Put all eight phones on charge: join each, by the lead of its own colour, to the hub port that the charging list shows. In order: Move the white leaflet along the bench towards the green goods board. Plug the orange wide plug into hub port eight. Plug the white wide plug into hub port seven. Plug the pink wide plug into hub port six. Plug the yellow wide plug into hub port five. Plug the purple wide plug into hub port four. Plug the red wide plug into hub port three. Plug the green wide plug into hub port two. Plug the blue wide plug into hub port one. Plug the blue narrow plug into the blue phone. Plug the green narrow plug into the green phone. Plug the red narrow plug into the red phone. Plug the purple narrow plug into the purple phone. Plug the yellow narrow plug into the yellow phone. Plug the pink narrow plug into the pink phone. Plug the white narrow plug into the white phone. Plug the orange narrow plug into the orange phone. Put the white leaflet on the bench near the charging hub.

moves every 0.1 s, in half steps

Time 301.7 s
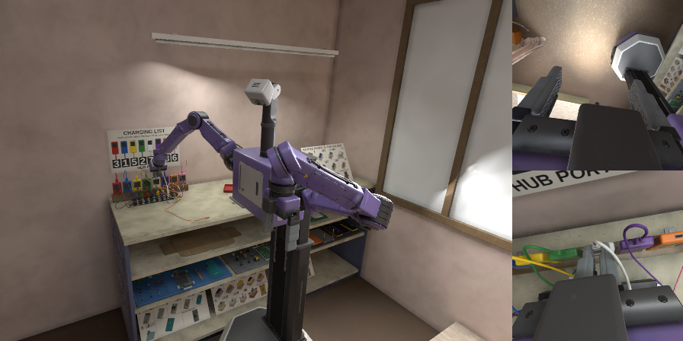C518 R353660697466577554585500553011e430564642 L521609427500600500449500586094e590595449

hold
R500512500
R502500499500500500500
hold
hold
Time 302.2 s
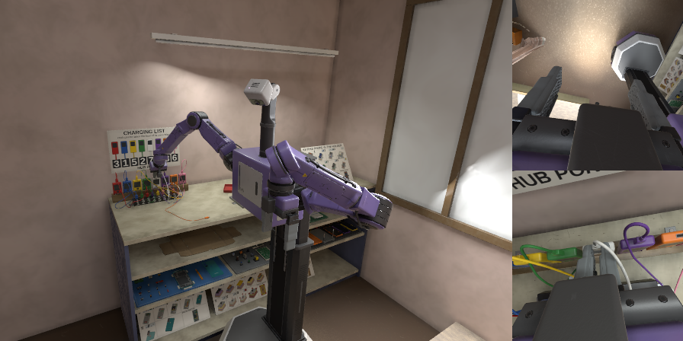C518 R353661697466577554585500553011e430564641 L520609428500600500449500586094e590595449

hold
hold
R500500500500500500510
R500500500500500500506
hold
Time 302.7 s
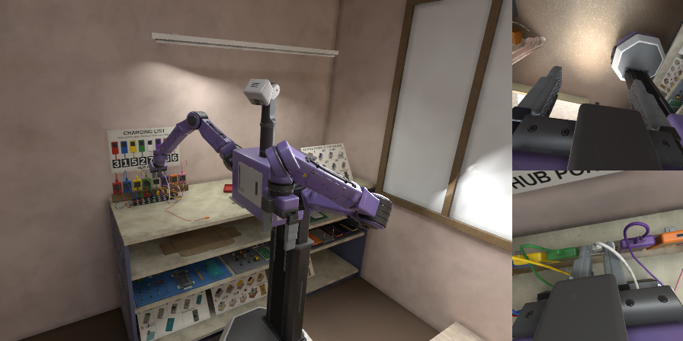C518 R353661697466577554585500553017e430564641 L520608428500600500449500586094e590595449

R500498500
R502492496
R507482490
R513466480
R520452470
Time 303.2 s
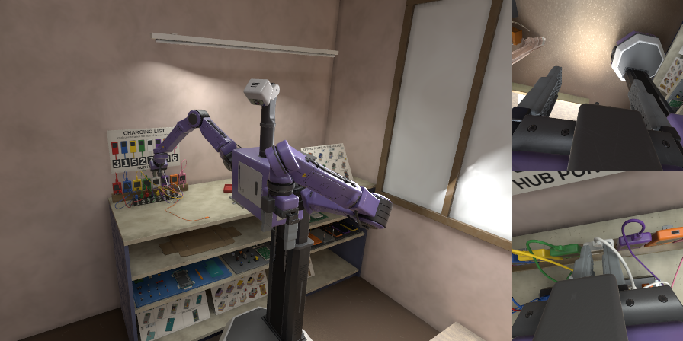C518 R354658695466577554585500553017e431562640 L520608428500600500449500586094e590595449

R523450460503496498500e525454466
R522462456508488494500e517458452
R517482447514476492500e504466439
R511502432517464490500e496476428
R509516413512454489525e496478425
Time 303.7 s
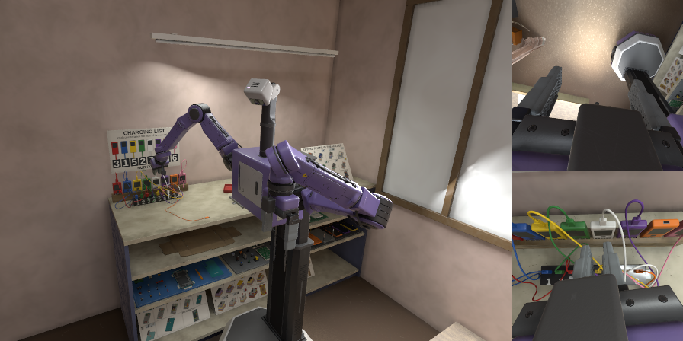C518 R358652683461574555575492565021e434553630 L520608428500600500449500586094e590595449

R509522393502450489500e504478436
R512524370481450494500e526472475
R508524346455454504500e539472505
R517524347453454498500e519480453
R535530368479450479500
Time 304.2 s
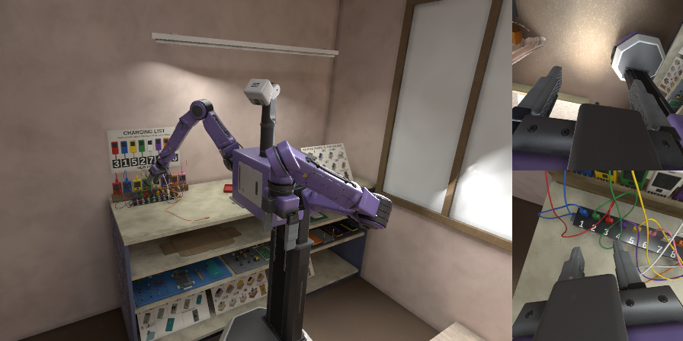C518 R360656656448581526550504587042e438548621 L520609428500600500449500586094e590595449

R558536391505446461500
R567536396515446454500
R572532400510452450500
R577528406505456446500
R585528413501462442500
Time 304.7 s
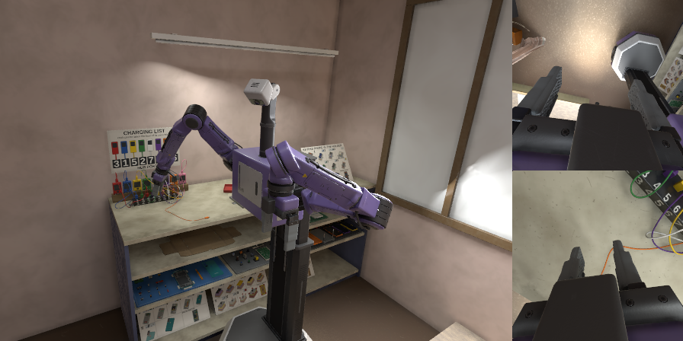C518 R376664631473595513509489599042e437552588 L520609428500600500449500586094e590595449

R589526415500466437500
R593524417500470434500e508536428
R595522420501470432500
R597520429503470428500e495528466
R596518438504470426500e487528482
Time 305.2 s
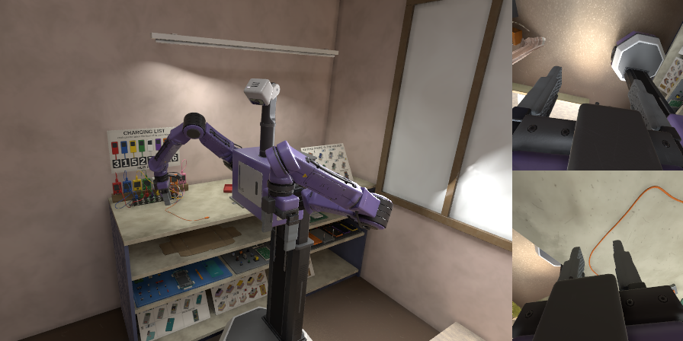C518 R396669614520597514480490598042e439559573 L520609428500600500449500586094e590595449

R590518447509468426500e476528495
R582516453513464425500e471536492
R570514460517462430500e468540497
R554512469518460438500e470546487
R537510477515464454500e478542487
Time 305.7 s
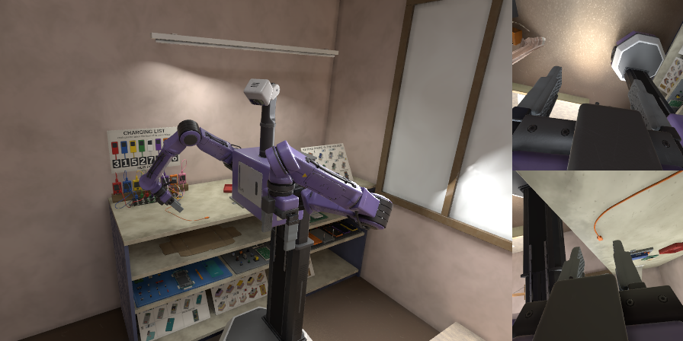C518 R413672605558573535451497587042e433567571 L520609428500600500449500586094e590595449

R522506486510472467500e481530494
R511504492507482480500e486514505
hold
hold
hold
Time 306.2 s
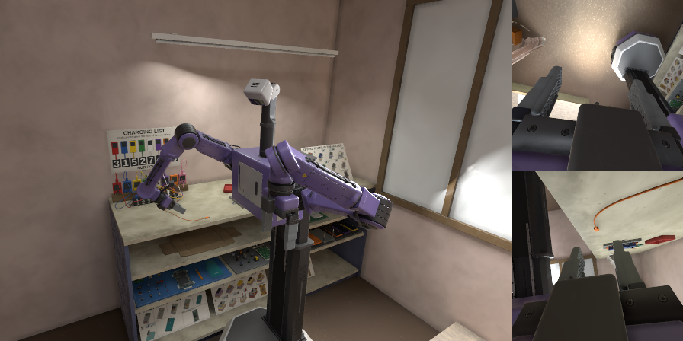C518 R415673604562564545442500581042e431571571 L520609428500600500449500586094e590595449

hold
B496500500
B484500500
B468500500
B454500499
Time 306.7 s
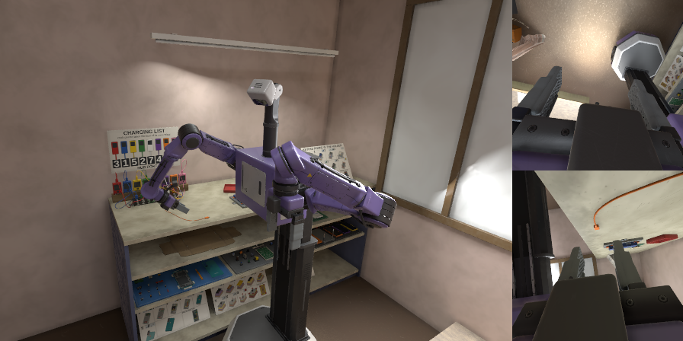C518 R421673607563564545442500581042e436571574 L526609431501600501449500586094e595595453

R510496507 B447500499
B447500499
B455500500
B469500500
hold
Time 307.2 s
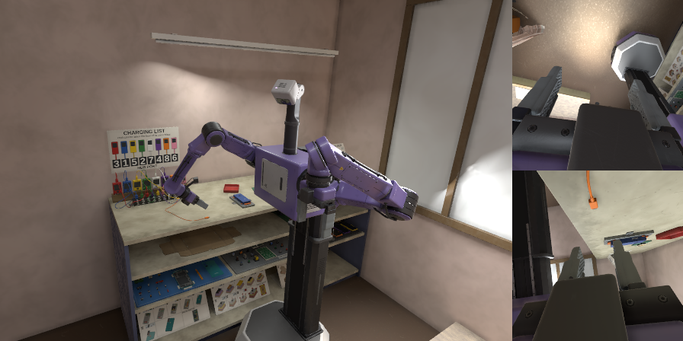C518 R441672620562565544442500581042e456571586 L547608444500600500449500586094e615595464

hold
hold
hold
hold
hold
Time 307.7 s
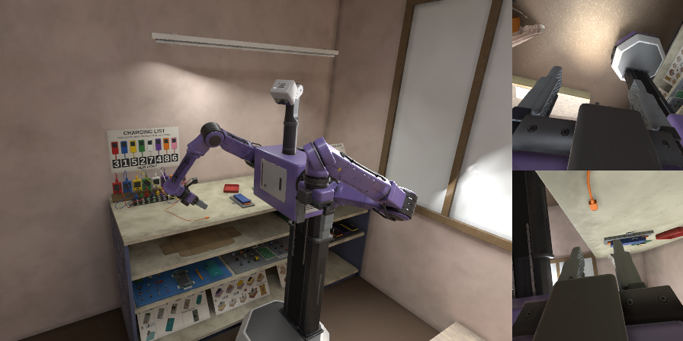C518 R440673619562564545442500581042e456571586 L546608443500600500449500586094e615595465

hold
hold
hold
hold
hold
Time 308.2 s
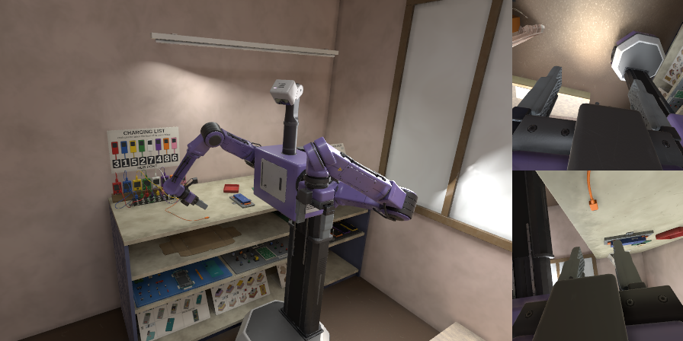C518 R440673619562564545442500581042e456571586 L546609443500600500449500586094e615595465

R502524503500500500479
R505548506
R512570513
R517572520498500501500
R519564518
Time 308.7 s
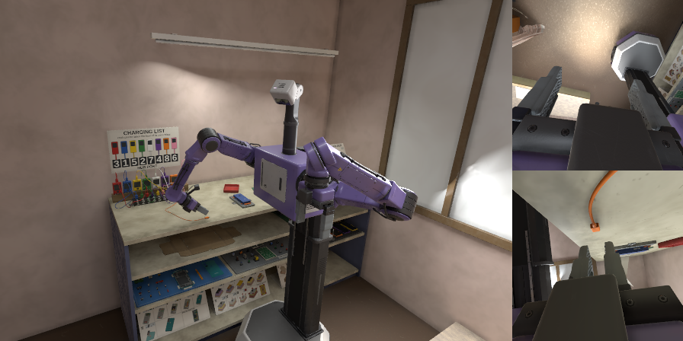C518 R442683621563564545442500581021e452577586 L546609443500600500449500586094e615595465

R514550515
R506534505
R501522502
hold
R500504500
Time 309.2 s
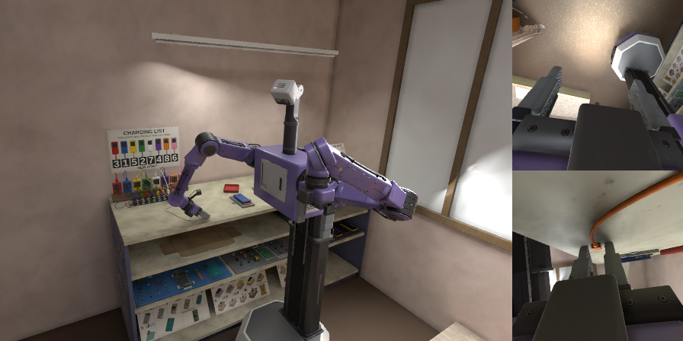C518 R444690623562564544442500581021e450582586 L546609443500600500449500586094e615595465

hold
R500504500500500500479
hold
hold
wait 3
R501490502
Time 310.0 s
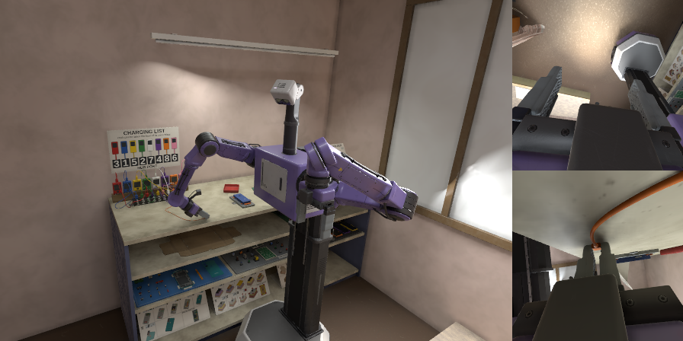C518 R444690623562564545442500581011e450582586 L546609443500600500449500586094e615595465

R501474502
R498450501
R498438504501502502500
R489438516507504510500e528456494
R479448531513508518500e527468489
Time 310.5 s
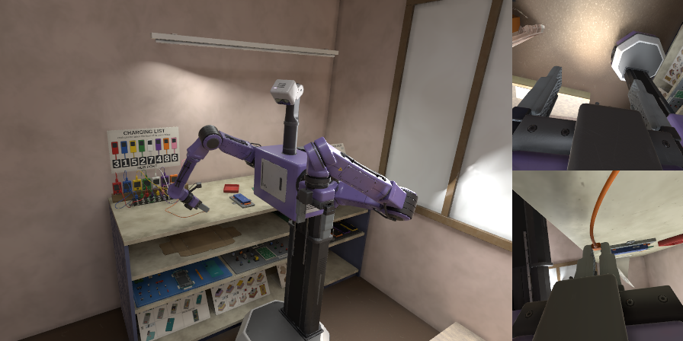C518 R443681624561565544443498582011e453574586 L546609443500600500449500586094e615595465

R460460553521514531500
R444468572529520545500
R432468589533526557500e513482500
R428468597533528563500e507480510
R423466601531530567500
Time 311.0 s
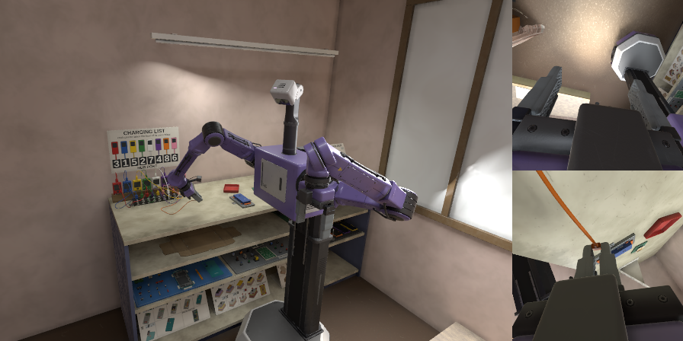C518 R430672641543575551466461586011e457570586 L546609443500600500449500586094e615595465

R425466602529532568500
R423464601525534569500
R422464599520534570500
R422464599516534571500
R422464602514536572500
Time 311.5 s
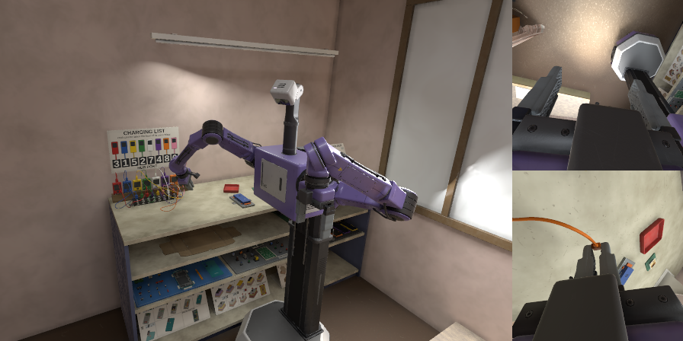C518 R413664663516581556515442580011e456569589 L546609443500600500449500586094e615595465

R423464601510536573500
R422462599507538572500
R422462599502536572500
R422462599497536572500
R422462599494536572500
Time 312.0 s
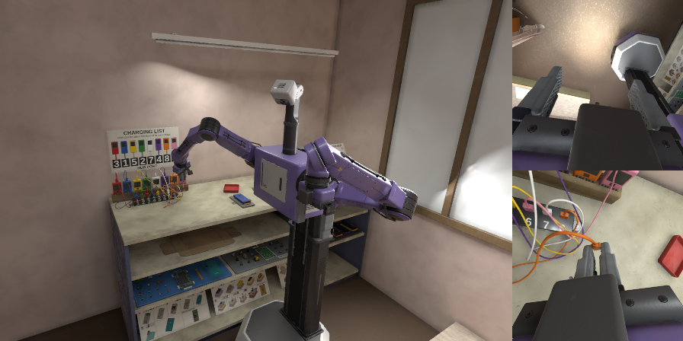C518 R398657682491582557559458569011e451567599 L546609443500600500449500586094e615595465

R424462598490536570500
R430468590488532564500
R438476580487526555500
R449494569490518540500
R456510558492512526500
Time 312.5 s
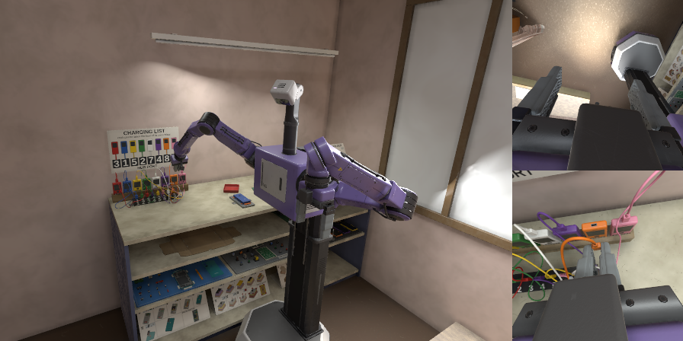C518 R383651703468577555585497553011e447564617 L546608443500600500449500586094e615595465

R463526551
R468534544
R475534537
R483526528
R491516514
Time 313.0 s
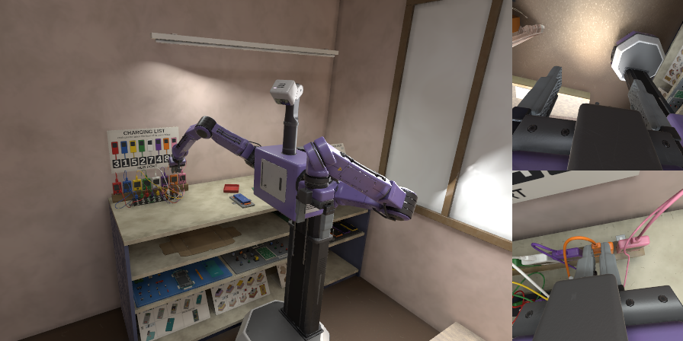C518 R377657711466577555586501552011e443570627 L546608443500600500449500586094e615595465

R496506505
hold
hold
hold
R500506500
R499512498
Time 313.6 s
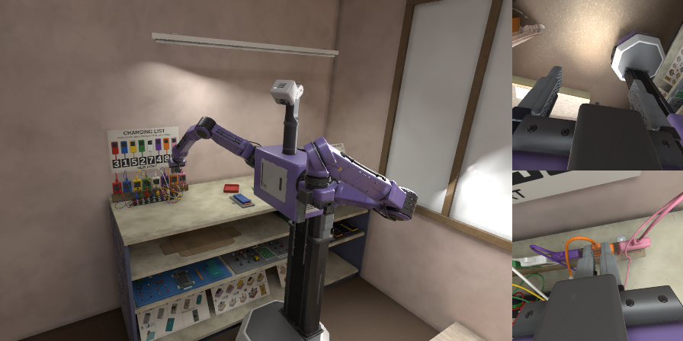C518 R377658712466577554585501552011e442571628 L546608443500600500449500586094e615595465

R499514498
R499514498
R498514501
R500518503
R500522503497500500500
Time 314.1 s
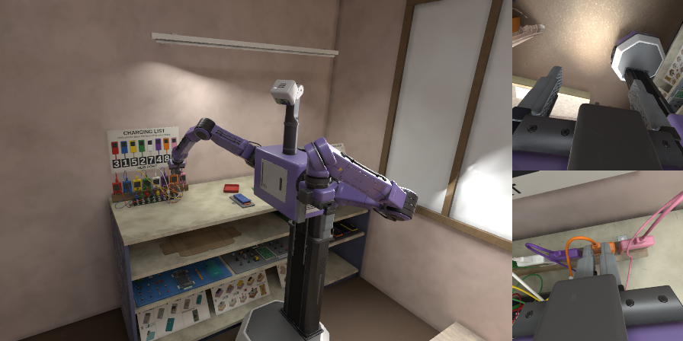C518 R377660711465576555585501552011e441573628 L546609443500600500449500586094e615595465

R500528503496500498500
hold
hold
R498510501
R500502500499500498500
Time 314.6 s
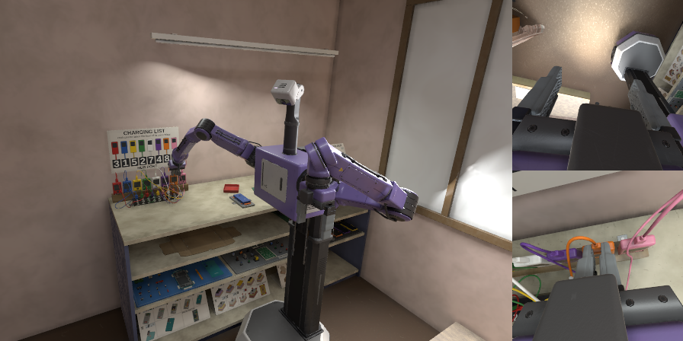C518 R377662711465576555586502552011e441573629 L546609443500600500449500586094e615595465

R500502500
hold
R500500500
hold
hold
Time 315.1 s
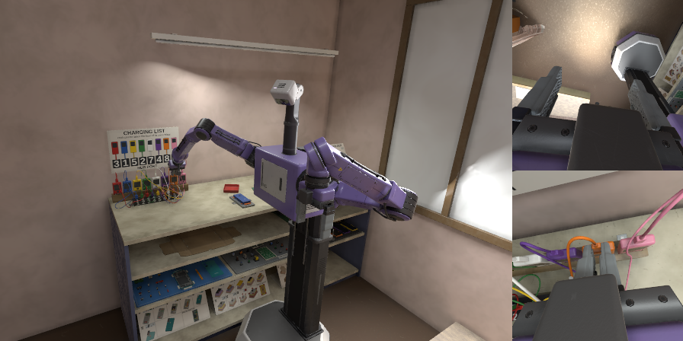C518 R377662711466576555586501552011e441573629 L546609443500600500449500586094e615595465

R498502501500500500510
R500500500500500500506
hold
R500500500
R502498499
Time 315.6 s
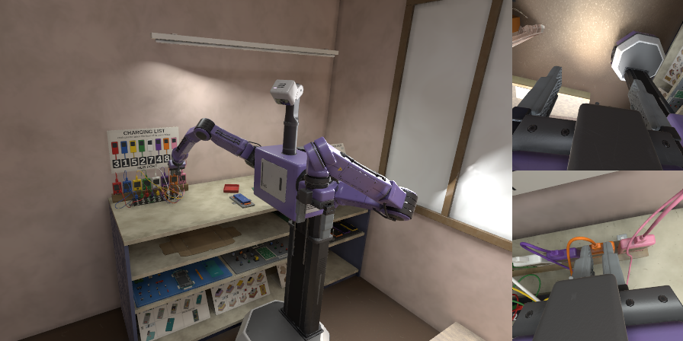C518 R377662711466577555586501552017e441573629 L546609443500600500449500586094e615595465

R505488494
R509472486
R515450474
R519434466
R514428459
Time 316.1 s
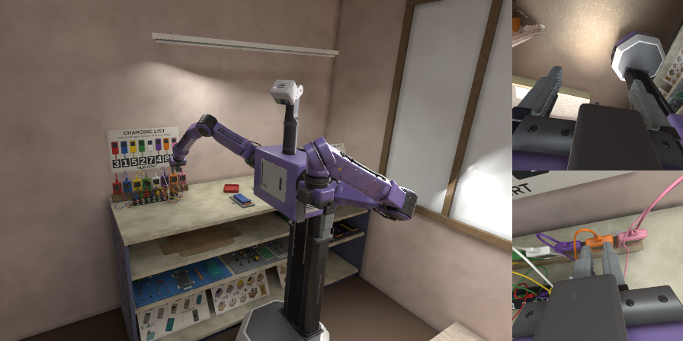C518 R379653707466576555585501552017e444567624 L546608443500600500449500586094e615595465

R499432453
R469446449e506502438
R441460442502500499503
R421474439
R417480440
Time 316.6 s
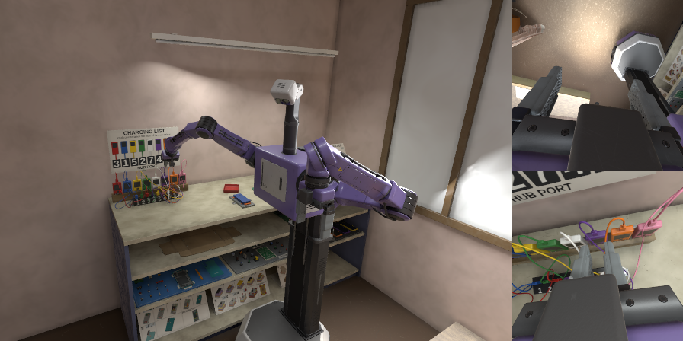C518 R370643695466576555585501552020e446568612 L546609443500600500449500586094e615595465

R434484452500500497500
R456488468
R478494484
hold
hold
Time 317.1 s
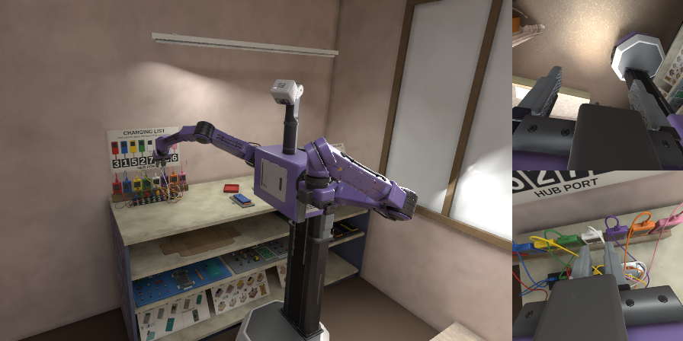C518 R362641689467577555586500552020e443573609 L546608443500600500449500586094e615595465

hold
B501500500
B507500500
B519500500
B533500500
B545500500
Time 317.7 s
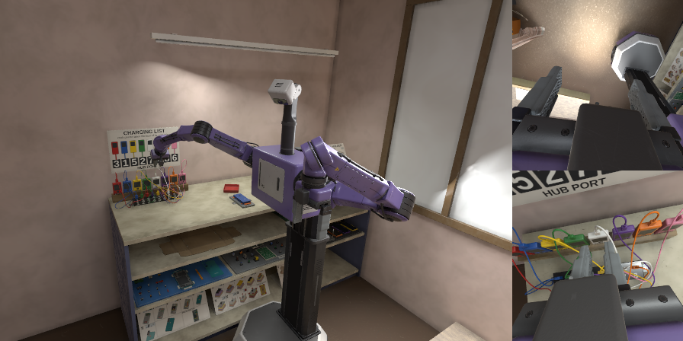C518 R358640687466577555585500552020e437573606 L541608440500600500449500586094e609595461

B555500500
B563500500
B567500500
B567500500
B564500500
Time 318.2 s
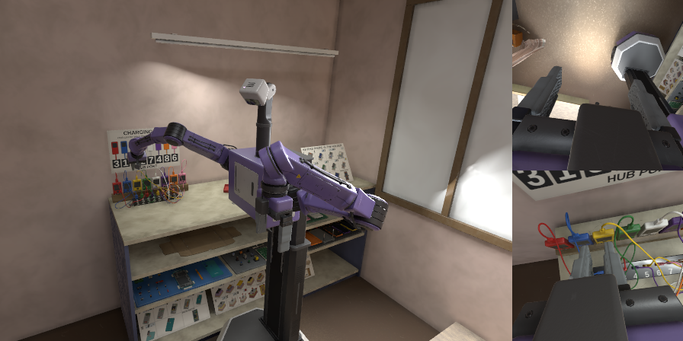C518 R330641670467577555585500552020e411573590 L513609424500600500449500586094e583595445

B558500499
B549500499
B538500500
B524500500
hold
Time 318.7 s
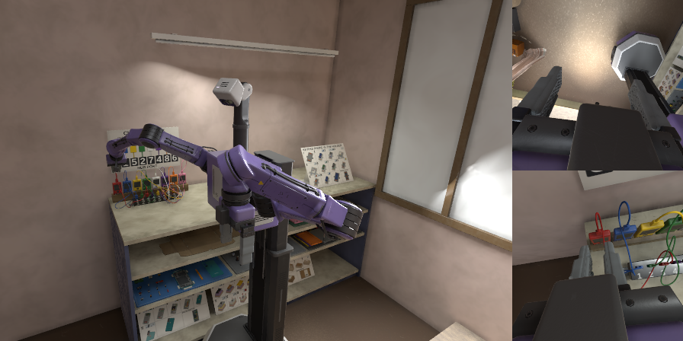C518 R309641658467577555586499552020e391573578 L493609412501600500449500586094e563595434

hold
hold
hold
hold
R496506498
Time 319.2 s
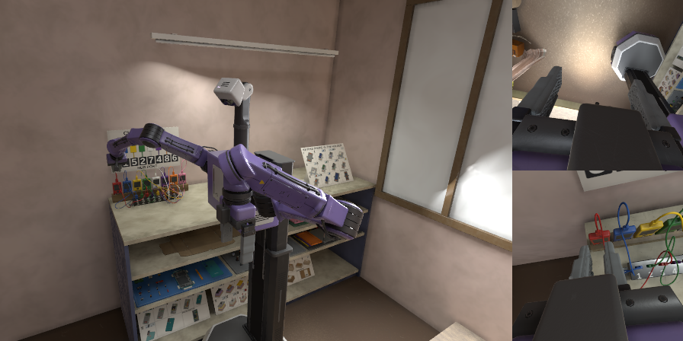C518 R310641659467577555586500552020e391573578 L494608412500600500449500586094e563595434

R497518502
R499536508
R492562516
R486580521
R483572523
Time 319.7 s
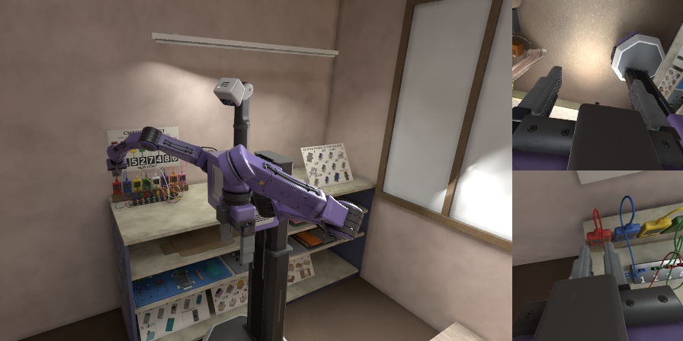C518 R309650661467577555586500552020e388578581 L494609412500600500449500586094e563595433

R485548524
R490520517
hold
hold
hold
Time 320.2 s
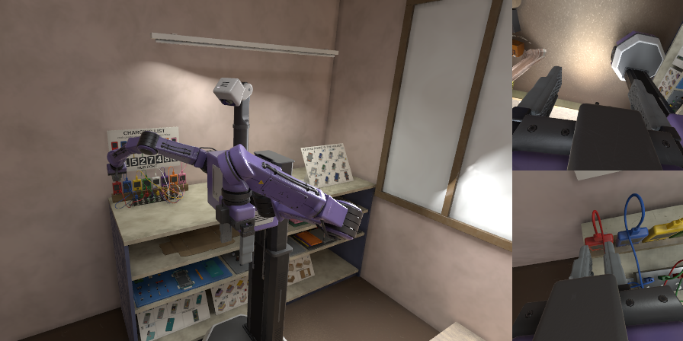C518 R307656664467577555586500552020e386583584 L493608412500600500449500586094e563595433

hold
R498504501
R498506504499500498500
R494512509496500498500
R492514513495500496500
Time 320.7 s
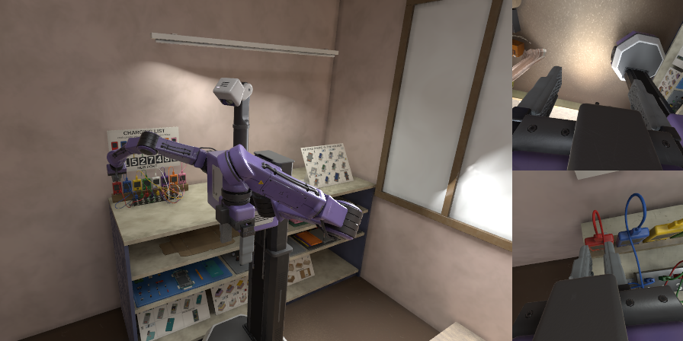C518 R307657664467577555586499552020e385584586 L493609412500600500449500586094e563595433

R490518517495500496500
R490520517495500496500
R492516513
R494510509497500500500
hold
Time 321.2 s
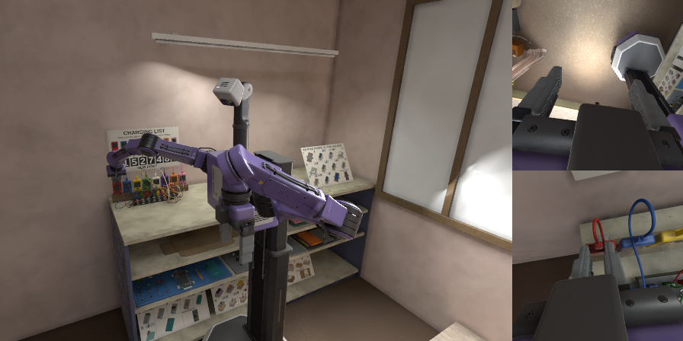C518 R305661668469580552586499552020e384587591 L493608412500600500449500586094e563595433

hold
R500500500
R500500500500500500480
hold
hold
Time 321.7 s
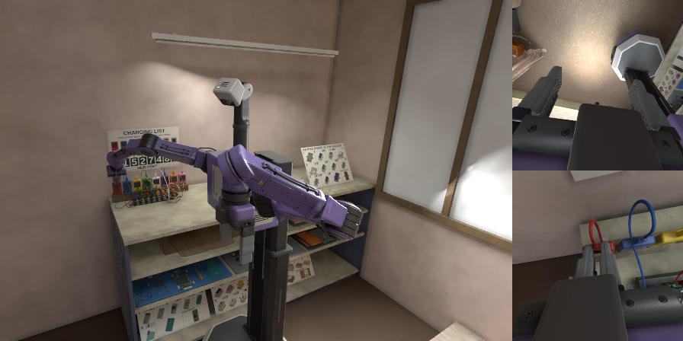C518 R305661668469580552586499552011e384587592 L493609412500600500449500586094e563595433

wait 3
R501502502504500502500
R503504500506500505500
R503508500506498505500
R501512502
R500514503499500498500
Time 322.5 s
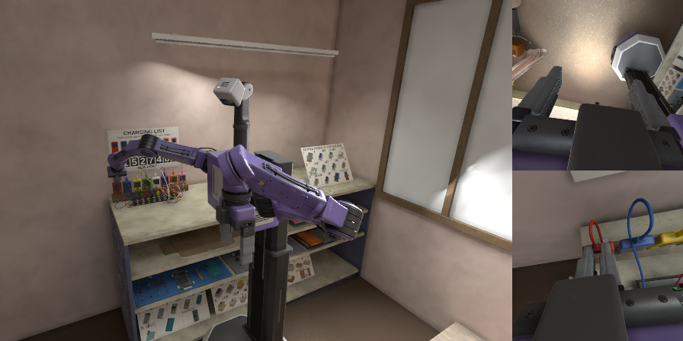C518 R305661668466577555585500552011e384587589 L494609412500600500449500586094e563595433

R498518504
hold
hold
R498510501499500498500
R500504500
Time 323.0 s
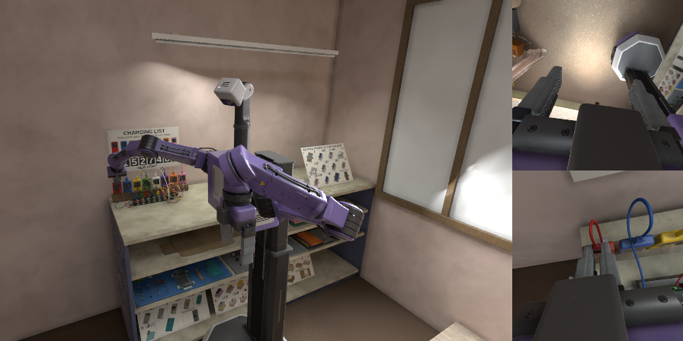C518 R305661668467576555586500552011e384588589 L494609412500600500449500586094e563595433

R498502501
hold
R500502500500500500500
hold
hold
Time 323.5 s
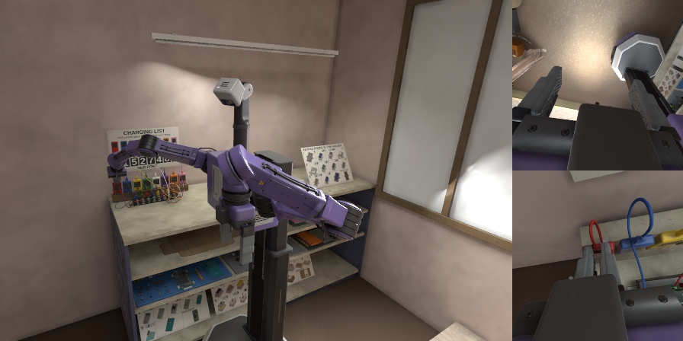C518 R305661668467577555586500552011e384587589 L493609412500600500449500586094e563595433

hold
R498502501500500500510
R500502500500500500506
hold
hold
R503494498
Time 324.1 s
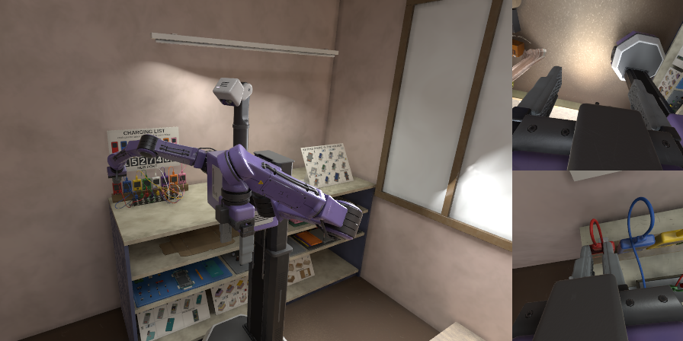C518 R305661668467577555586500552017e384587589 L493608412500600500449500586094e563595433

R506482491
R511468482
R518452471
R531446471496502501500
R547448479488508501500
